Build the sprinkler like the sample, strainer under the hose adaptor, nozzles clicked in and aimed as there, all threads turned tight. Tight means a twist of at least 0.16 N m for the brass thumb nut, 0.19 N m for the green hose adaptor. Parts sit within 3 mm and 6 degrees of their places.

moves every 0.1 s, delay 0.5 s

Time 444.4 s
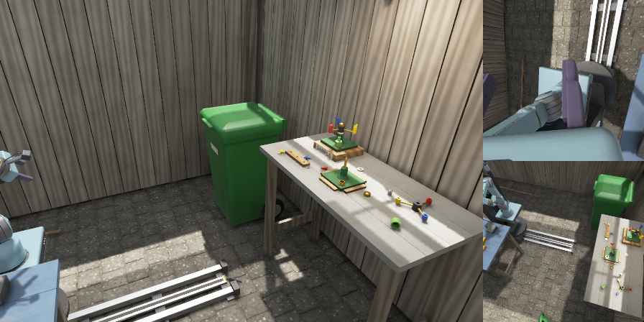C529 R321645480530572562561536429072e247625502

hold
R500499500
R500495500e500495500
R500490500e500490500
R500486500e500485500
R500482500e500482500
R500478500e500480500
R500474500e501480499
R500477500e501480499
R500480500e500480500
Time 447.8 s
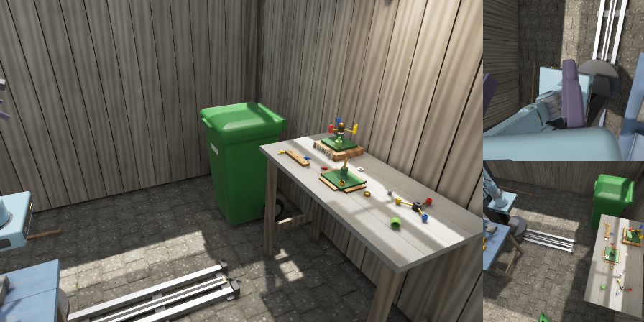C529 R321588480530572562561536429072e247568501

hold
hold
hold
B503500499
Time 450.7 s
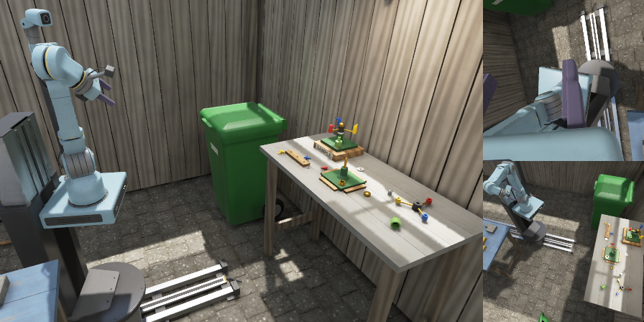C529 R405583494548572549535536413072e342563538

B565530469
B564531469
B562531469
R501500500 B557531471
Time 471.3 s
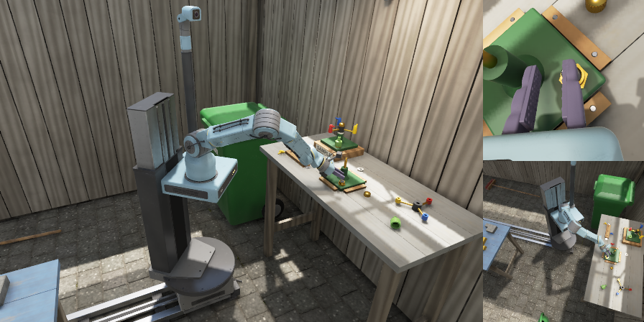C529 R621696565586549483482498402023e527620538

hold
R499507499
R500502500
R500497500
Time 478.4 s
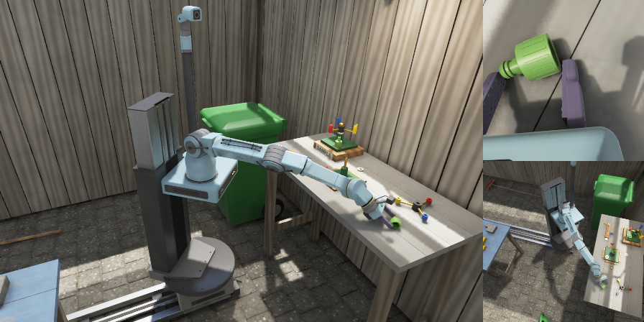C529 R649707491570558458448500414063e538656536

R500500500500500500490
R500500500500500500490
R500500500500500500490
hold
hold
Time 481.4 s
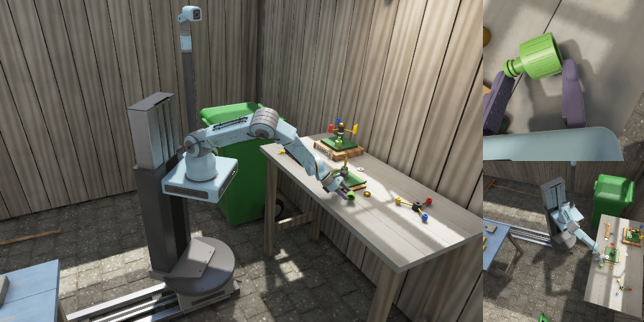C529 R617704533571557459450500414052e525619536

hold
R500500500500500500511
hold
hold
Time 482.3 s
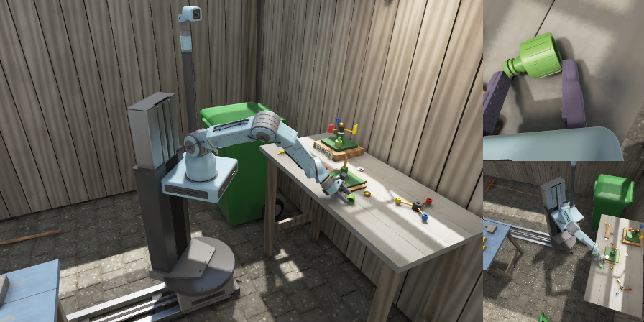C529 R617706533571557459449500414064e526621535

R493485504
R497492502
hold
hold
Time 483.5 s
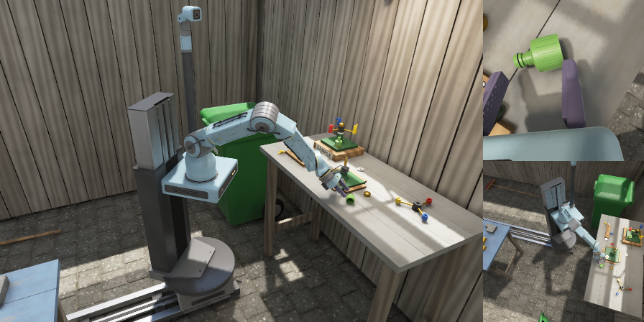C529 R616700535564563457461479411048e527611547

R505497505489485521500e502512484
R505496503489484522500e504513488
R506496506489482524500
R507496506490481525500
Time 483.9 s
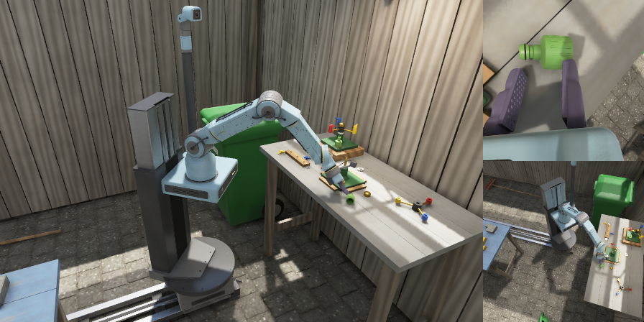C529 R618698536553571453488451413037e531608561

R508496505491480525500
R508496505492479525500
R508498505493479526500
R508500505495479525500
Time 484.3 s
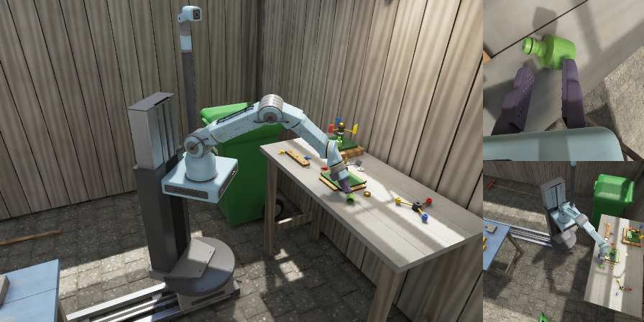C529 R621697538540578452524440424031e533613556

R508501505496480524500
R505501503498486517500
R502501501
hold
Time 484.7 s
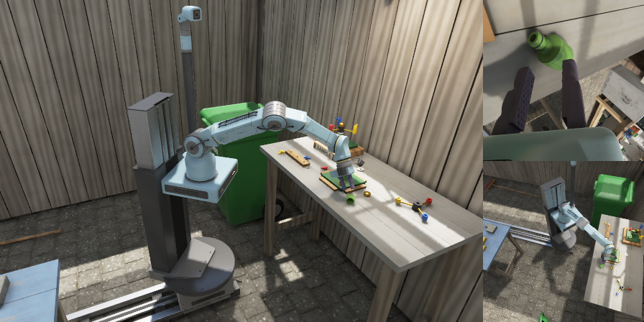C529 R624695540524583451566449446031e538622557

hold
R500509498499500500496
R500518496499500500494
R500521495
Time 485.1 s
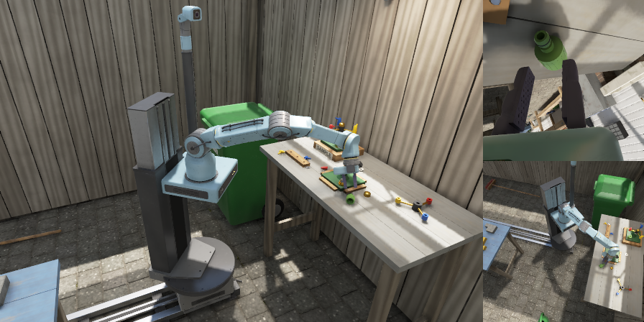C529 R627696542511587451589470466031e543630559

R500517495
R500514496
R501511498
R501506499
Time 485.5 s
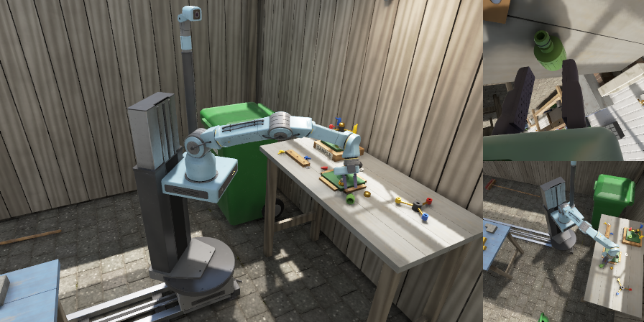C529 R626698541511586450589469466025e543632559

hold
hold
hold
R499500500500501500495
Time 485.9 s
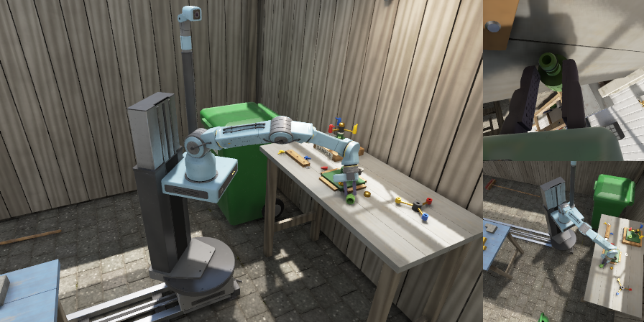C529 R627705540511586450589469466025e544636558

R497501501500502500475
hold
hold
hold
hold
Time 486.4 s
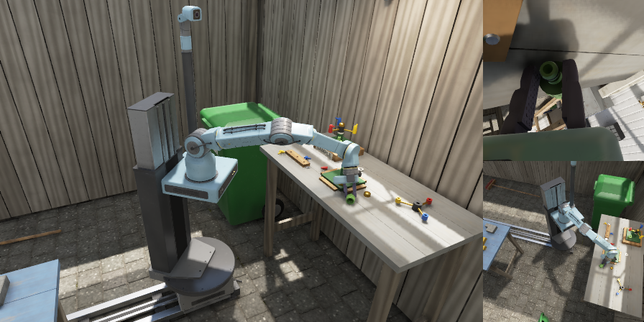C529 R627706539511586450589469466025e544636558

hold
hold
hold
R499490501501501496500
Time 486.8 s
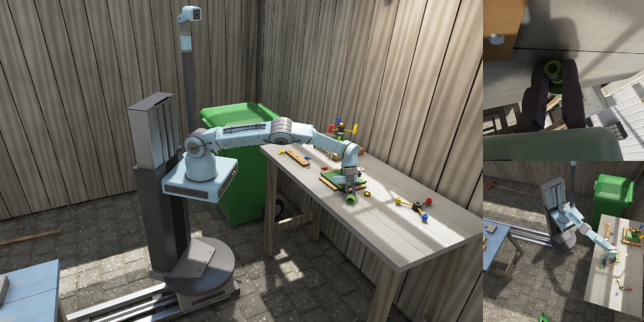C529 R626706540510586450588469465015e544636558

R496480502503503492500
R492476505506506485500
R489481508509508479500e476460483
R488482510511509477500
R488482512513509477500
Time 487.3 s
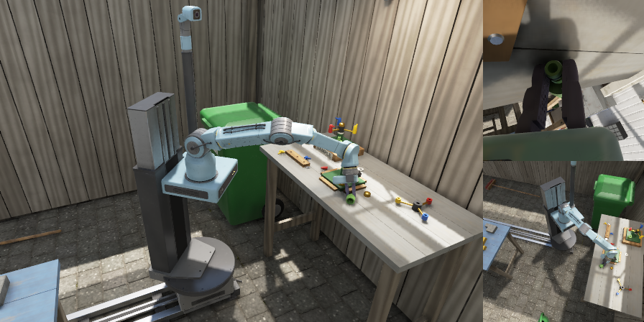C529 R626706540511586450588469464014e544634558

R488483514515509477500
R488484514515509478500
R490486515515508480500
R491488516515507483500e482479500
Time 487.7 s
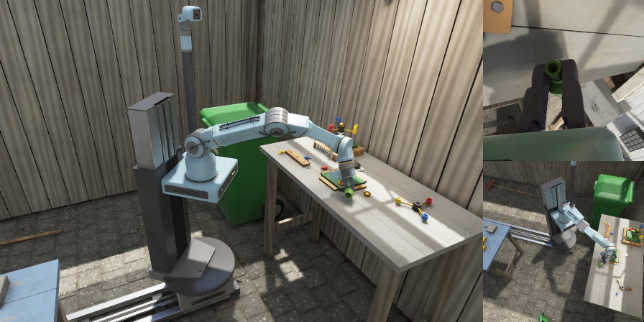C529 R622697542528586457574452453014e534617552

R491489516516506484500e483487490
R493490517517506484500e483498476
R495491519517505484500e484510464
R497491522519505483500e486519458
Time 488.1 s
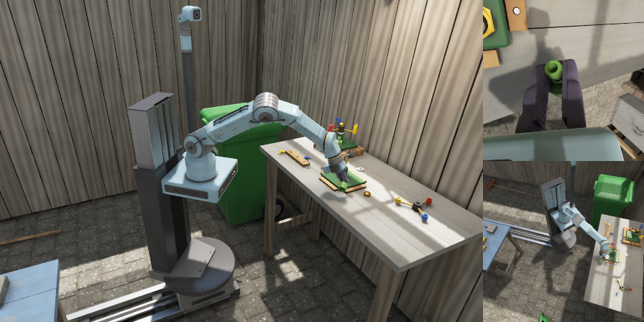C529 R617690548552580470548443433014e523603551

R500492524521505483500e491528458
R506496525523504483500
R513501522524503484500
R518505515524502485500
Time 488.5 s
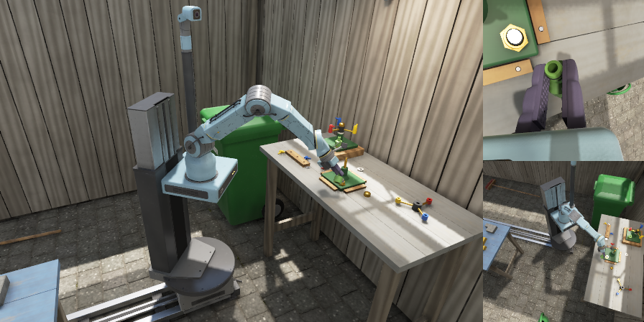C529 R614685556568572483529453417014e516602542

R519506508522502487500e505562470
R512505502513501492500e503538484
Re501513495
hold
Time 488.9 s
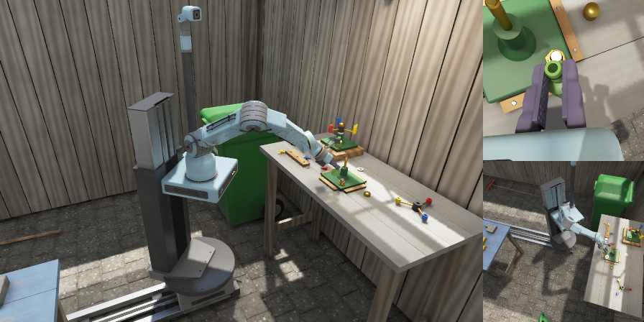C529 R615683566583556499514477404014e515618525

hold
hold
R501501494
R502502487
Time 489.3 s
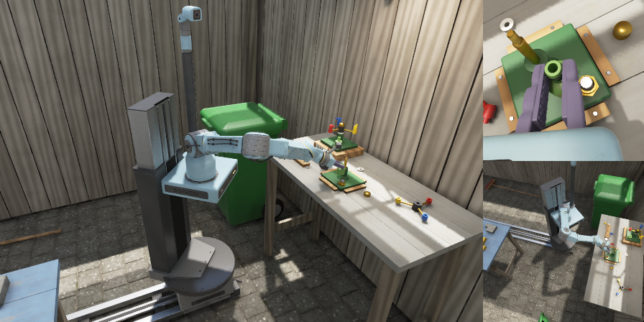C529 R621685570590542509511500401014e516634517

R502503484499500500500
R502504487
R502505491
R501505494
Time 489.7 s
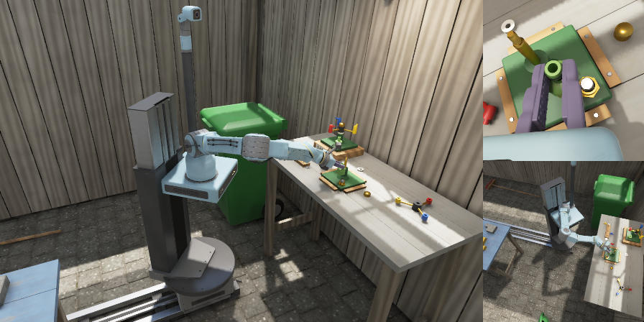C529 R621685569590542509511499401014e515634517

R500505498
R500504500
R500505500
R500505500
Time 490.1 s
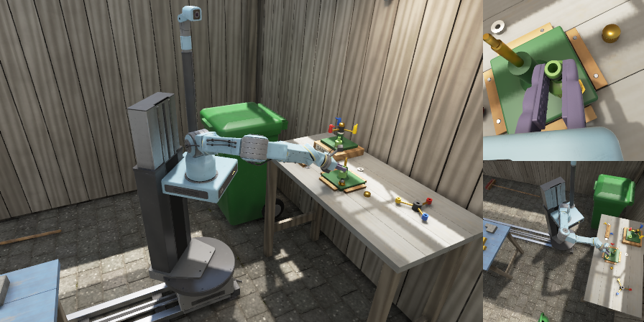C529 R621686563590542509511498401014e514635515

R500506500
R500506500
R500507500
R499507500
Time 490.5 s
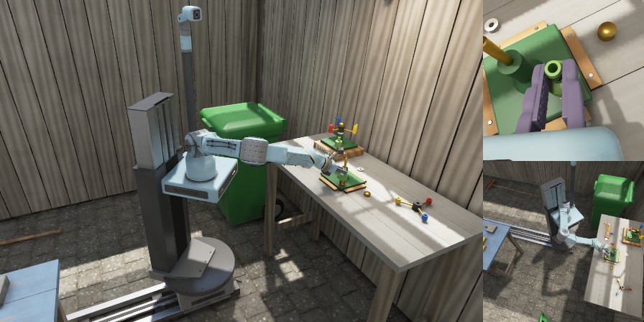C529 R622688562590542509511498401014e514637514

R500507500
R500507500
hold
hold
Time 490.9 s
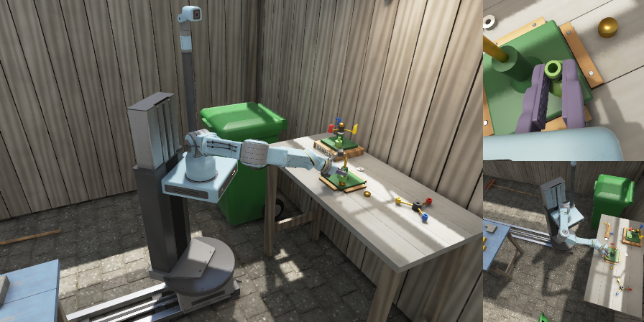C529 R622691562590542509511498401014e514640514

R500503500499508500500
R499503499499516500500
R499503499499519500500
R499504499499519500500
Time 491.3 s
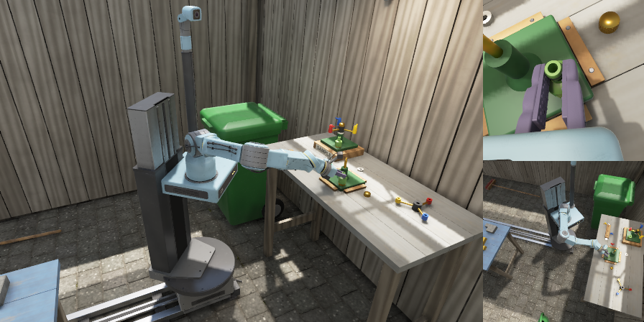C529 R621693562590542509511499401014e515642513

R499504500500519500500
R499504500500519500500
R499504500499519501500
R499504500499518501500
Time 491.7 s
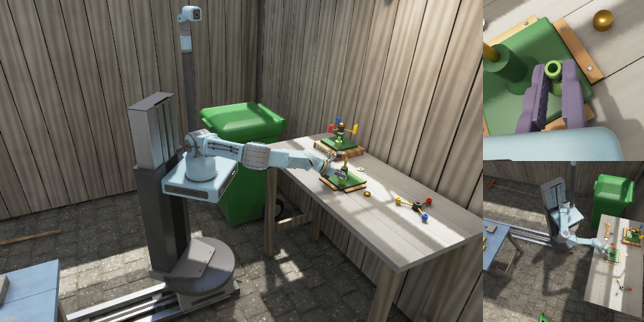C529 R621693562591542495495498400014e518642516

R499504500499511501500
hold
hold
R500504500500500501511
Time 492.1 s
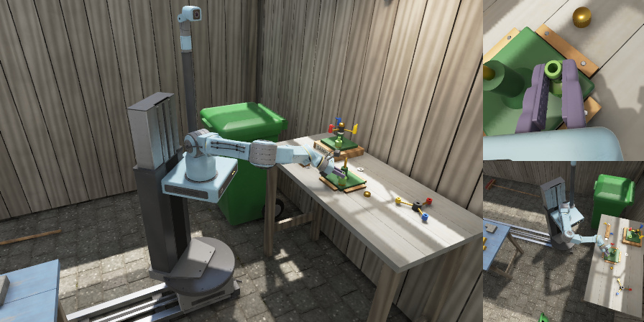C529 R621693562586542470467499406014e526642524

hold
hold
hold
R501503502
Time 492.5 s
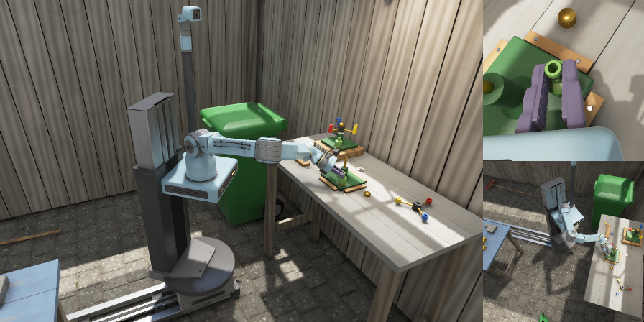C529 R620693562581542459455499411014e529642527

R500502501
R498500501e499502498
R493494504
R488490505500499500516
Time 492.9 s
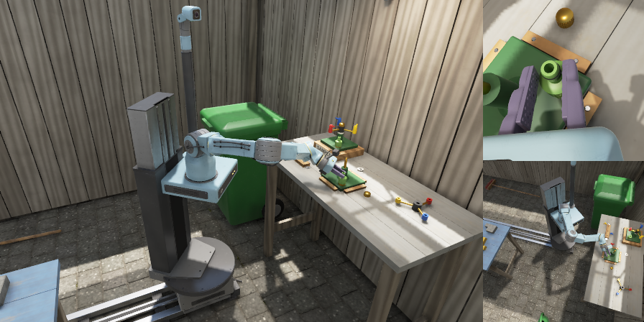C529 R620693561581542458455498411025e528642527

R488503499501494499500
R492521492502488500500
R500522490501491500500
R505512495
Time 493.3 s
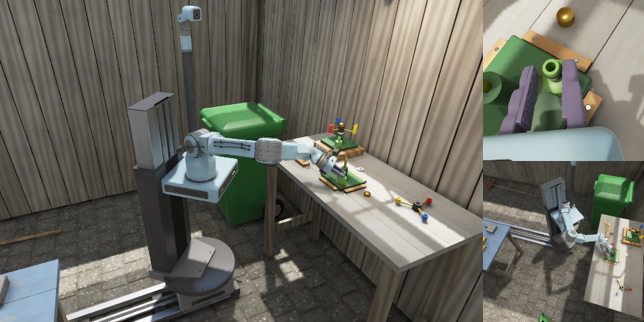C529 R619693562581542459455498411025e528642526

R508508498500499500500
R509506497
R509506497
R508507498
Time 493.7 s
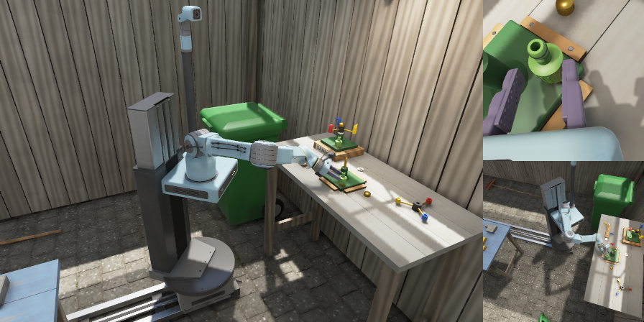C529 R616697560585542468465500406041e523645520

R504504498
R501501499
hold
hold
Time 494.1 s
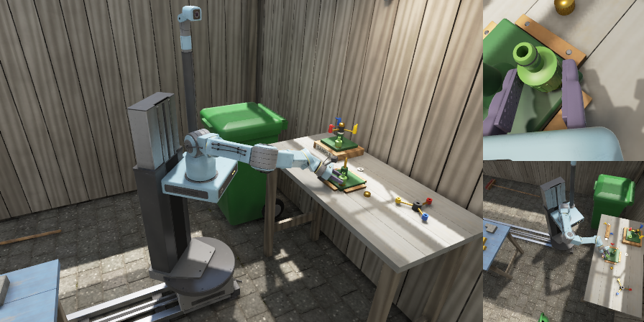C529 R619700559585542469466500406042e524647521

R497500498e497504496
R495500496e495504494
R502500494e498501498
R511500494
R516500493
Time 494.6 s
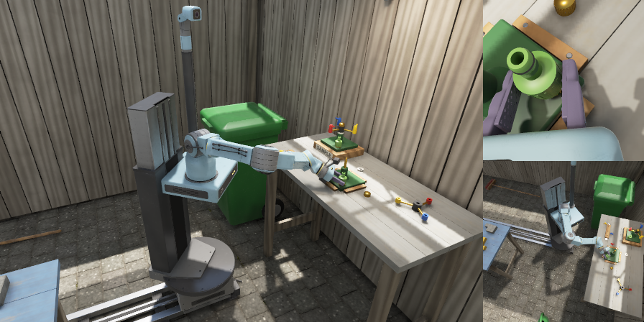C529 R621701558585542469466500406041e525648521

R516500494
R511500500
R506500506
R497500509
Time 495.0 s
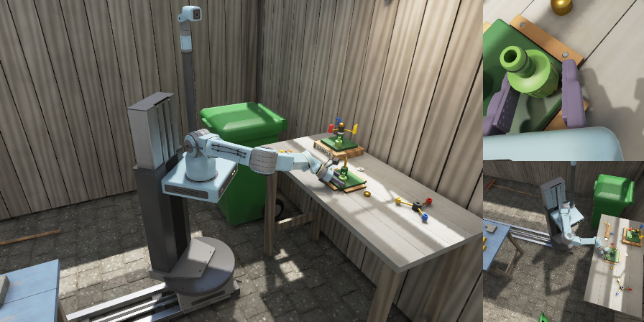C529 R621701557585542470466500406042e524649520

R488500507
R483500508
R484500507
R489500501
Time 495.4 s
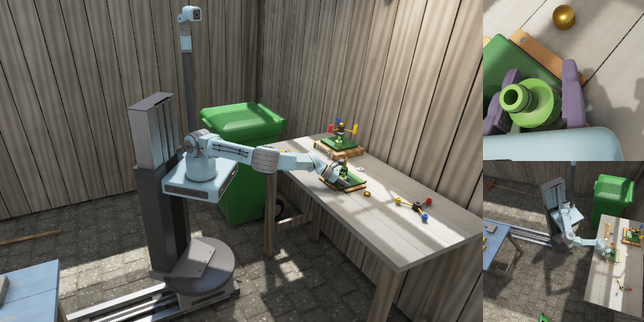C529 R626701556585542469466500406041e527650522

R494500494
R504499491
R512500492
R516500492
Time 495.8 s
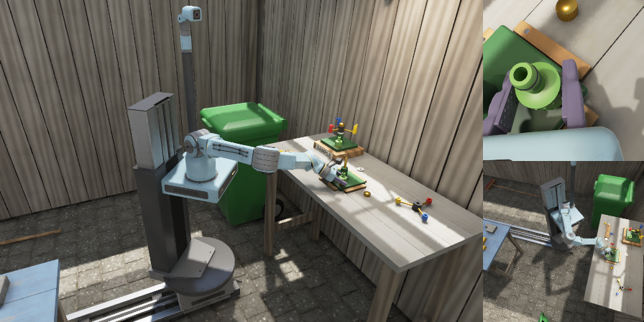C529 R621701559585542469466500406042e525649521

R516500493
R512500499e506506505
R506500506
R497500509
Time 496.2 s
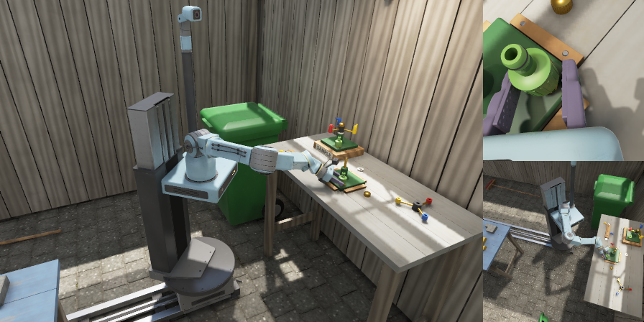C529 R621701557585542470467500406042e524648520

R488500508
R483500508
R484500507
R489500501
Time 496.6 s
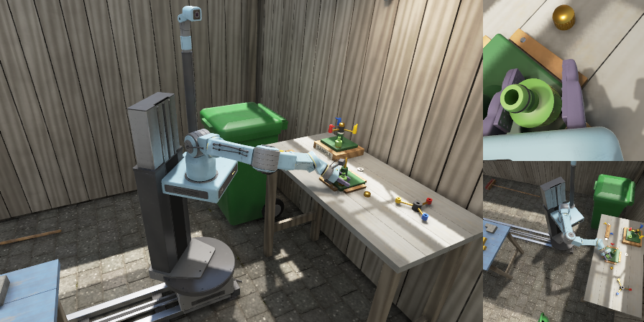C529 R626701556585542469466499406041e526650522

R494500494
R504500491
R512500492
R516500492
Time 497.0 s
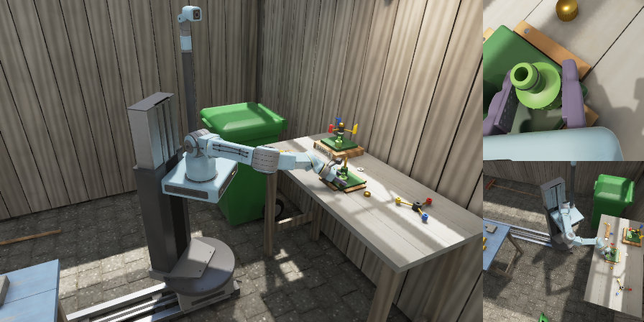C529 R621701559585542469466500406041e525649521

R516500493
R512500499
R506500506
R497500509
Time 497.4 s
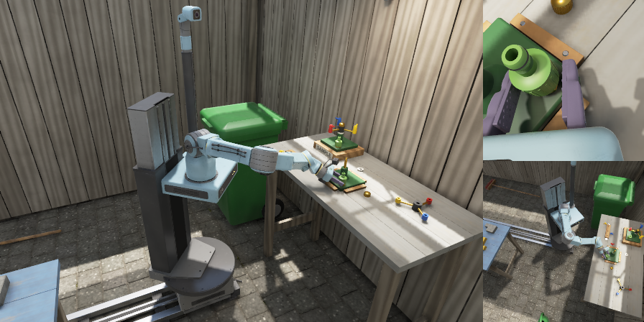C529 R621701557585542470467500406042e524649520

R488500507
R483500508
R484500507e495502494
R489500500
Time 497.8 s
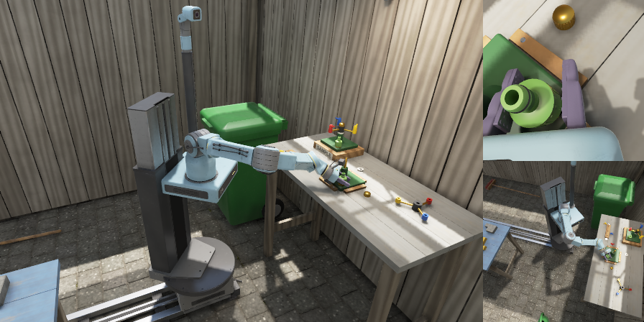C529 R626701556585542469466500406041e527649523

R494500494
R504500491
R512500493
R516500492
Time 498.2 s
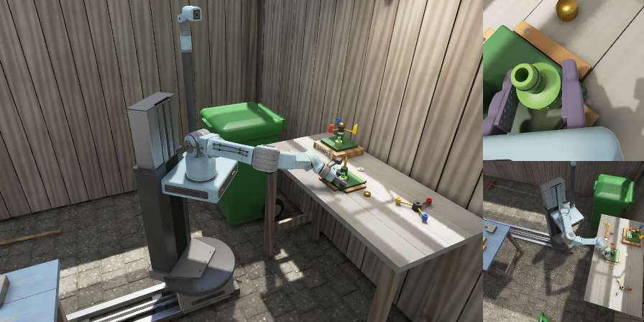C529 R621701559585542469466500406042e525649521

R516500493
R512500499
R506500506
R496501509
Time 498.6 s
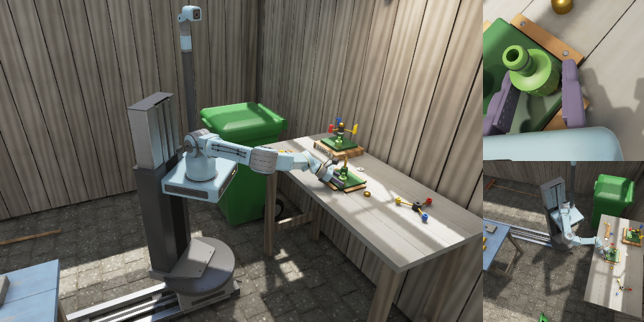C529 R621701557585542470467500406042e524649520

R488500507
R484500508
R485500507
R488500501
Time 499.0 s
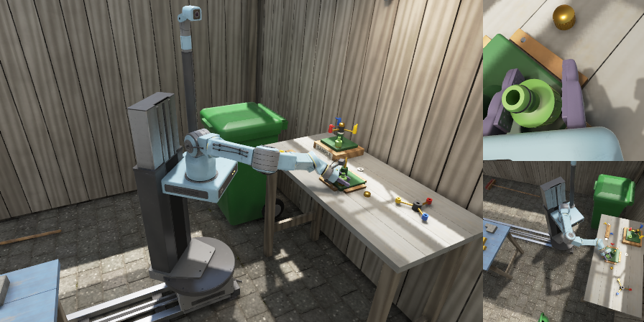C529 R626701556585542469466500406041e527649522

R494500494
R504500490
R512500492
R516500492
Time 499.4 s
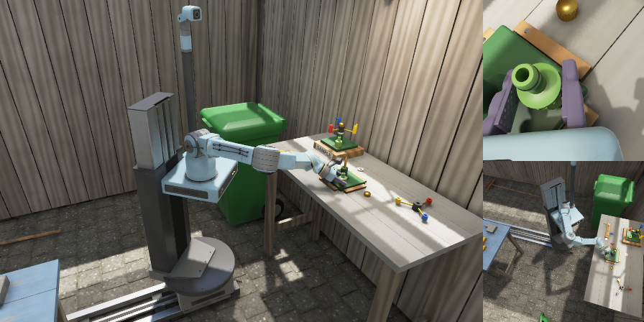C529 R621701559585542469466500406042e525649521

R516500493e504506503
R512500499e505506504
R506500506e506502506
R497500509
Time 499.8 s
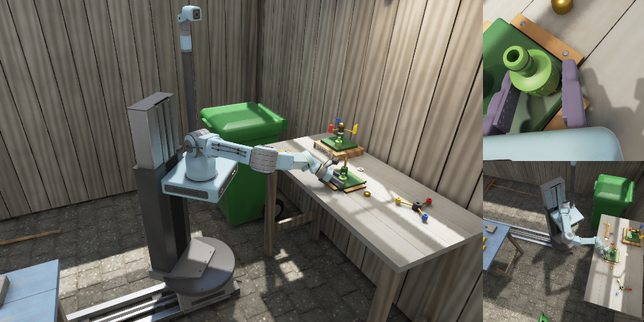C529 R621701557585542470467500406042e524648520

R488500507
R484500508
R484500507
R488500501
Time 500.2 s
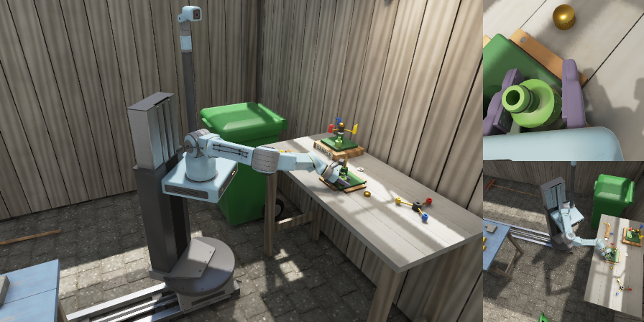C529 R626701556585542469466500406041e526650522

R494500493
R504500490
R513500492
R517500492
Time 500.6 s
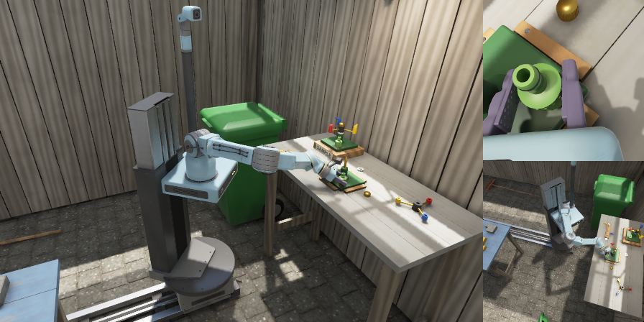C529 R621701559585542469466500406041e525649521

R516500493
R511500499
R505500506
R496500509
